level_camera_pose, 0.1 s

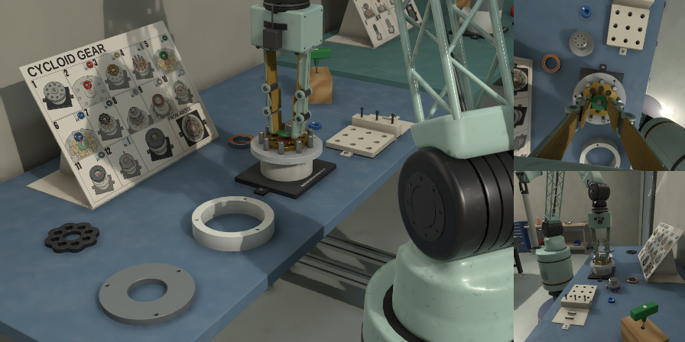R 52 533 1322, 0 100 -1, 83 -1 -56, 41. Base. Camera 653, -1 44 90, 100 2 0
R513633580500600499583499444041 B500500500

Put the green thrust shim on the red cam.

R513637581500600500583500444036
